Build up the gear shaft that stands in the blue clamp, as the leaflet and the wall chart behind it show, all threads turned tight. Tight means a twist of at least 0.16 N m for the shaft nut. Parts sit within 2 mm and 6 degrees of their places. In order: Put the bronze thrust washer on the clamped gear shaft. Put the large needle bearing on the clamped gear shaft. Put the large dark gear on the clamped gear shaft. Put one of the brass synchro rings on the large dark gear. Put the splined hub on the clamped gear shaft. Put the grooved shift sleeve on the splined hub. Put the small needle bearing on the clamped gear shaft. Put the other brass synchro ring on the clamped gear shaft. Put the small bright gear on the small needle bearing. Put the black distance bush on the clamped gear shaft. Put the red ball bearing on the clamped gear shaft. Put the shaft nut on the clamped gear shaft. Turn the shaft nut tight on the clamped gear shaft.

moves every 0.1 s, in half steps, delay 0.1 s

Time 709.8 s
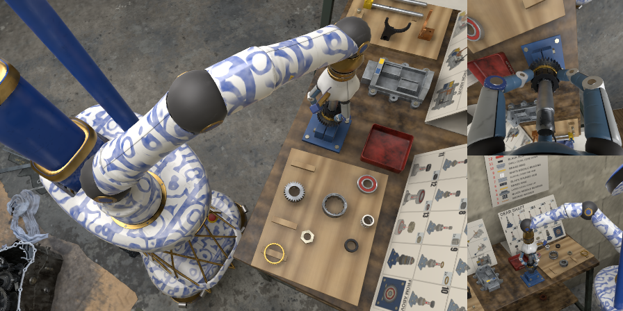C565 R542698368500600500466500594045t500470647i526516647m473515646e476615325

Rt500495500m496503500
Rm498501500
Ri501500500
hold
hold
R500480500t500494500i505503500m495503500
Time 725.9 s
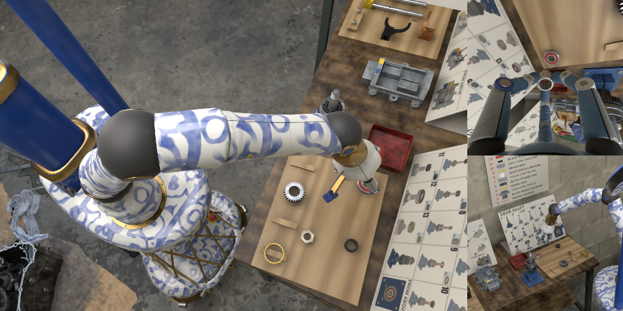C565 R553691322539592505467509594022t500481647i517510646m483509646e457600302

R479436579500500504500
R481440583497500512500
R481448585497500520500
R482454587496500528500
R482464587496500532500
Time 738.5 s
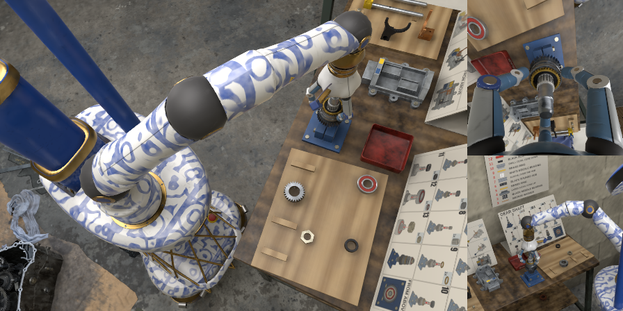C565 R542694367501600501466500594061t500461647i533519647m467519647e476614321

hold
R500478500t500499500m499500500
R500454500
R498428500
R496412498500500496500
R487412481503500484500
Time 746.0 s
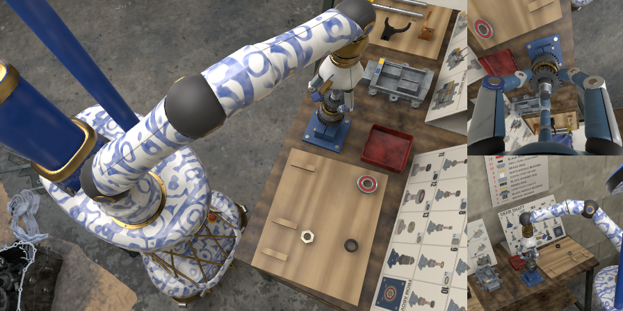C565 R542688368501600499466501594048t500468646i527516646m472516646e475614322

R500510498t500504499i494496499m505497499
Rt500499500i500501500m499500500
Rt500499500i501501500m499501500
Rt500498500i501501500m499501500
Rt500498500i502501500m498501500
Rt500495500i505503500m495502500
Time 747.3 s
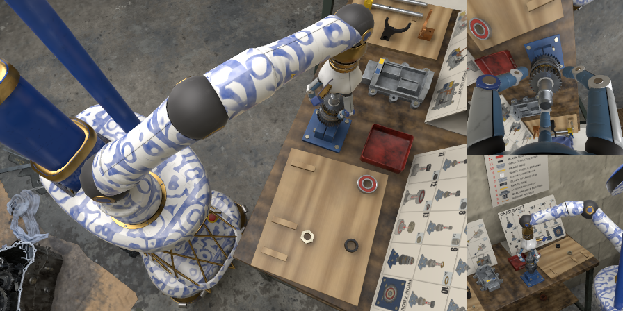C565 R542691368501600499466501594063t500461647i534520647m466520647e476615322

R500456500
R498432500500500496500
R499422492501500492500t500503500i497498500m502498500
R500440464503500480500t500508500i492496500m507496500
R502472436504500470500t500502500i497499499m502499500
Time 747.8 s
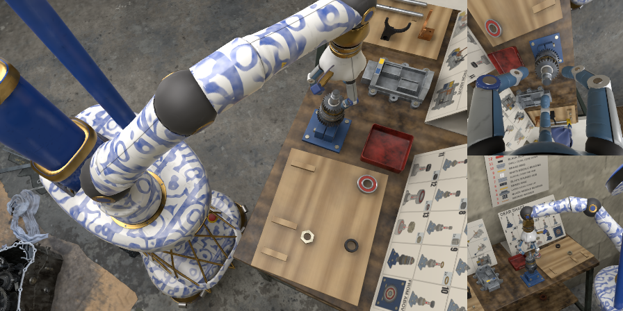C565 R542677366506600500466502594061t500462647i533519647m467519647e472611322

R501502416502500466500t500507498i490495497m509495497
R502524408502500464500t500504500i496498500m503498500
R502540404502500466500m504498500
R502546402502500472500t500503501i499499501m502499501
R504550404501500478500t500504499i494496498m505497499
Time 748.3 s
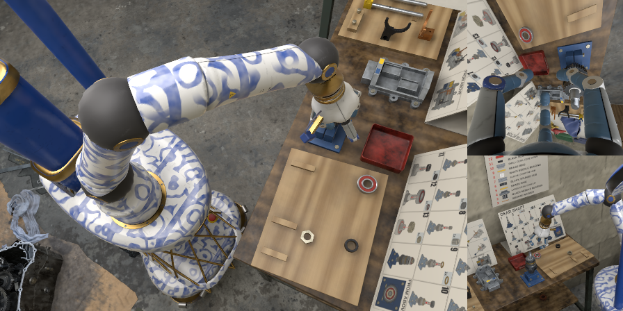C565 R544681343536593502467510594045t500470646i526515647m474515646e453596310

R506554406503500484500t500511496i486492494m513492495
R506554408502500494500t500502500i498499500m501499500
R508554408500500502500t500497502i504503502m497502502
R508558408497500512500t500494502
R510556412497500518500t500497501
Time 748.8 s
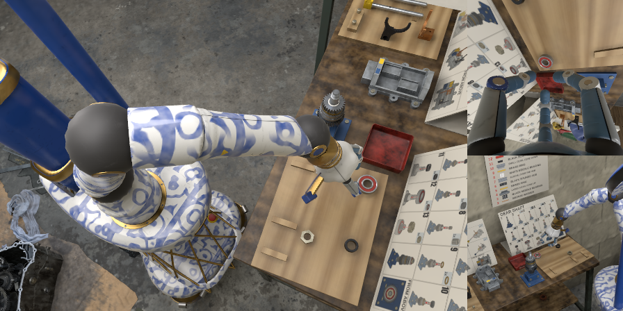C565 R546695318542591503468512594036t500473646i521513646m477513646e451596300

R509556414498500526500
R509556416498500530500i501500500
R509556418498500534500
R509552426496500536500
R508546434496500532500
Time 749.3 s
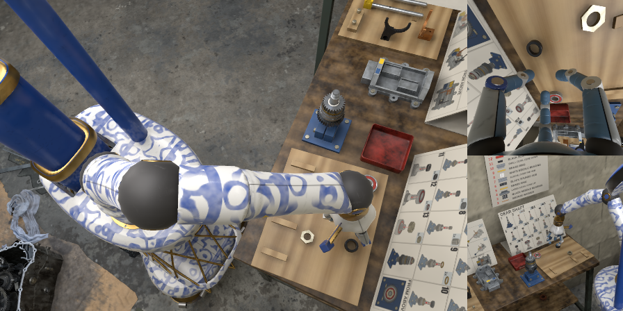C565 R547711295516599502465504594041t500471647i524514646m476514647e464610286

R507538450496500526500
R504522470497500516500
hold
hold
hold
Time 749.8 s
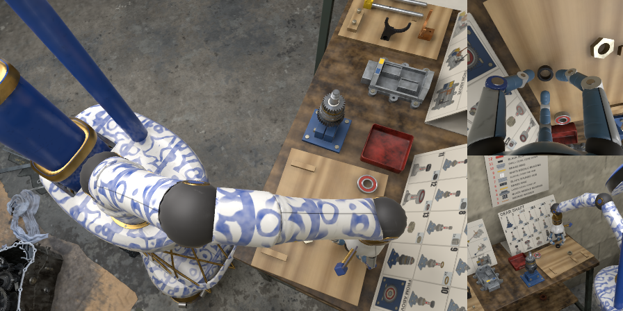C565 R548718286500600500465500594041t500471647i524514646m476514647e474623283

R500516500
R498532498
R498532498
R498522500
R500510500
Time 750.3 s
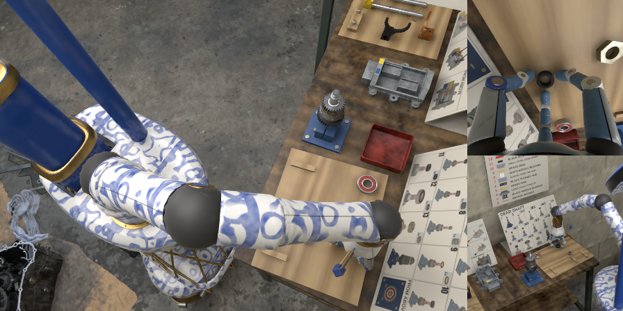C565 R548723286500600500465500594041t500471647i524514646m476514647e475624282

hold
R500500500
hold
Rt500503500i498499500m503498500
Rt500505500i496498500m505497500
Rt500505500
Rt500505500i496498500m505497500
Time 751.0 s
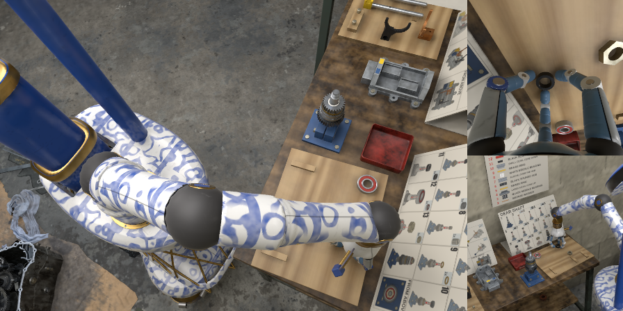C565 R548724286500600500465501594036t500474647i523513646m478513647e475625282

Rt500505500i496498500m505497500
Rt500505500i496497500m502499500
Rt500503499i498498499m504498498
Rt500506496i493495496m509495495
Rt500510495i488493494m514492493
Rt500508496i490495495m510493495
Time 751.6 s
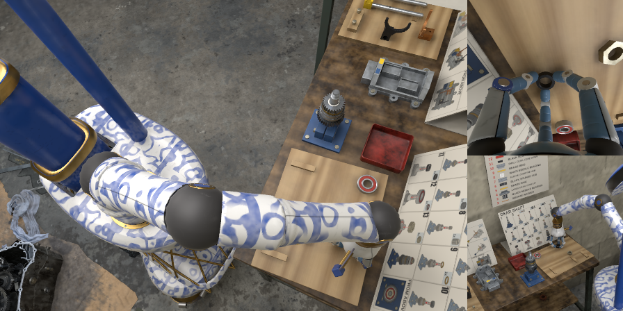C565 R548724286500600500465501594028t500478647i520511647m482511647e475625282

R500496500
R500480500m509494496
R500462504500500498500i491495496
R497448516501500488500
R494440532503500478500
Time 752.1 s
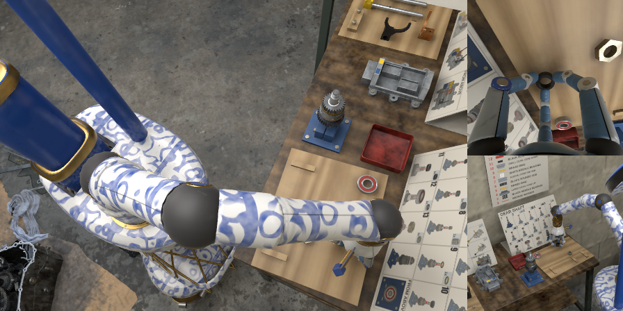C565 R548720286501600500465501594027t500479646i519511646m482511647e474623282

R491436548504500472500
R492438560502500468500i490495496m511494495
R492440570502500468500i491495496m510494495
R489438573504500468500
R489436577504500472500
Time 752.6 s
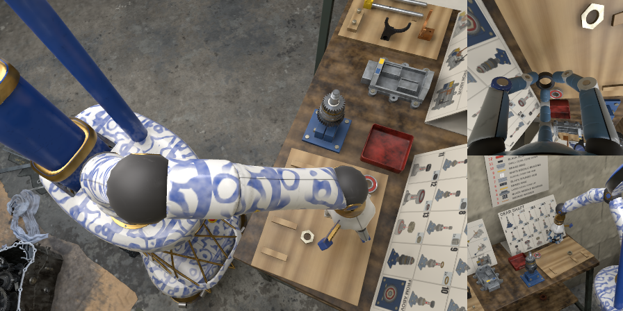C565 R547704299527596501466508594027t500479646i519511646m482511647e459605289

R491438578503500478500i490495496
R495440582503500484500i491495496
R493442582
R495444582500500500500
R495446586500500506500
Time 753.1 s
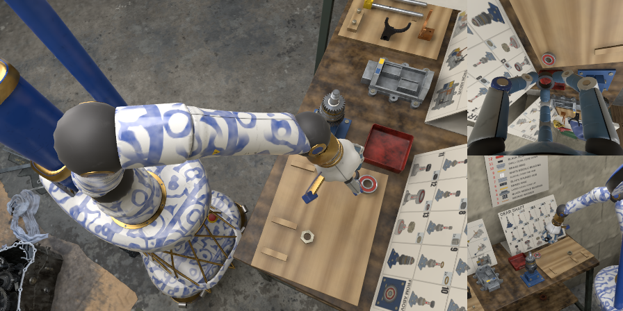C565 R545687321544590503468512594027t500479646i519511646m482511646e447595301

R494452588499500514500
R496454592499500520500
R496462592498500526500t500509497i489494495m512493495
R496468592498500532500t500510496i487493494m513492493
R498478592498500534500t500511496
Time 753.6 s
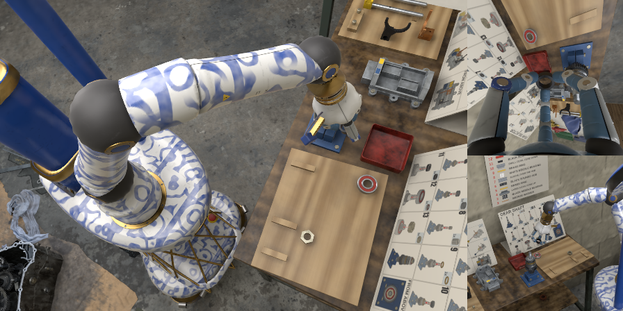C565 R543675345531595502467509594027t500479646i519511646m482511646e453596309

R500492586498500534500m514492493
R499504574498500532500
R498514560498500526500
R498512534499500514500
Rt500509497i489494495m511493495
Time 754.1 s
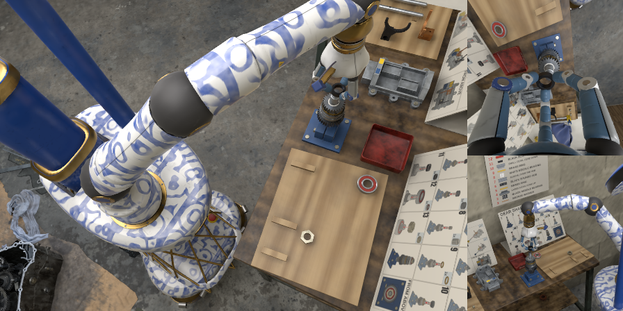C565 R542673366502600500466501594026t500479646i519511646m482511646e472611322

Rt500507497i491495496m509494496
hold
R500502500
R502514500
R502526500498500498500
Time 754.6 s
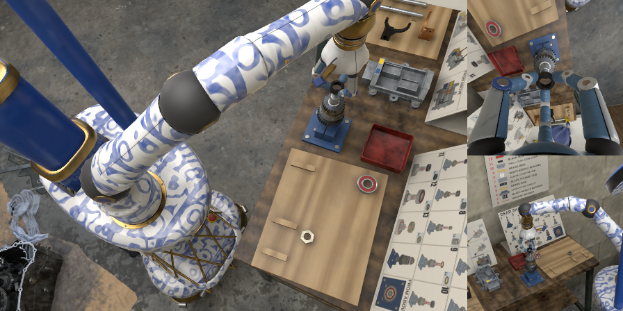C565 R542674368500600500466500594027t500479647i519511646m482511647e473612323

R502534500
R500536500
R500536500
R498534500
R500528500
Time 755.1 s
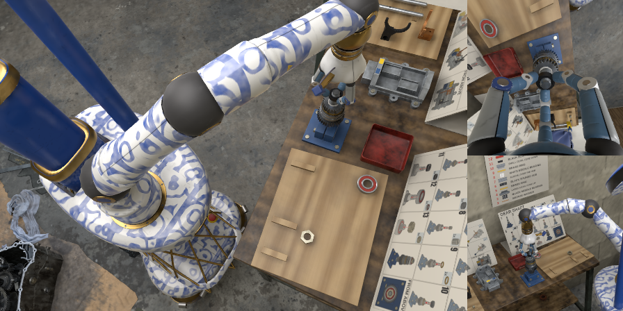C565 R542683368501600499466501594027t500479646i519511646m482511646e475613322

R500520500t500506498i493497497m507495497
R500510500t500502499i498499499m502498499
Rt500499500i501500500m499500500
Rt500499500i501500500m499501500
Rt500498500i501501500m498501500
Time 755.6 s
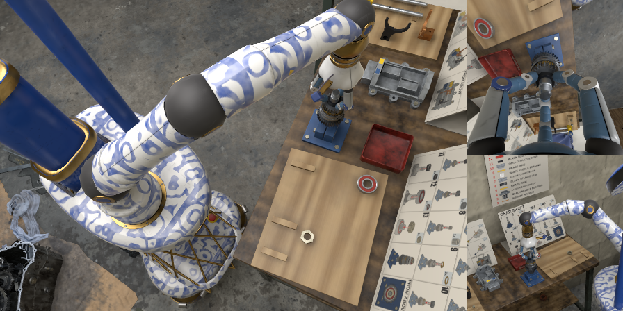C565 R542687368501600499466501594029t500477647i520511646m481511647e475614322

Rt500498500i502501500m498501500
Rt500495500i504503500m495503500
hold
Ri502501500
hold
hold
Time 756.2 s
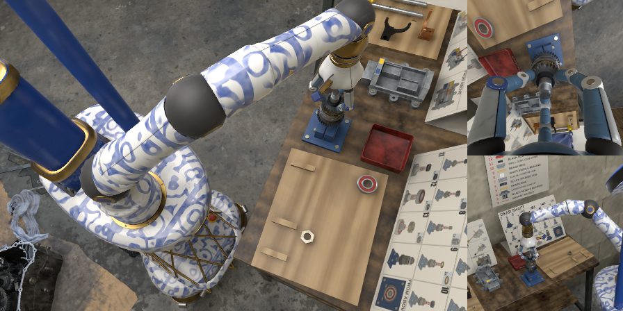C565 R542687368501600499466501594041t500472647i525514646m476514647e475614322

hold
R500482500t500495500i504503500m495503500
R500460498500500498500t500491500i508505501m492505500
R498438496501500492500m493504500
R503430490503500484500i505503500
R512446469506500476500e458458465
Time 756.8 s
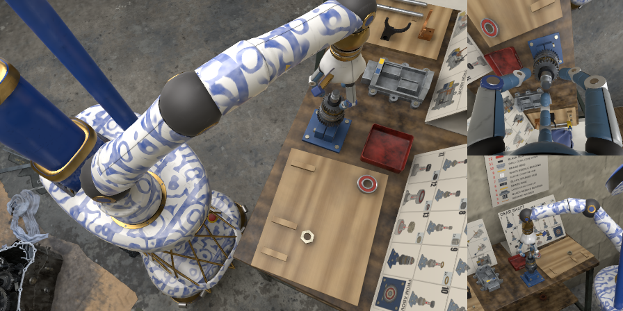C565 R542680368504600499466502594055t500464647i531518647m469518647e473611322

R524474443506500470500e451458451
R531508426508500466500
R533538424508498468500
R533558424506498476500
R533568428505500484500
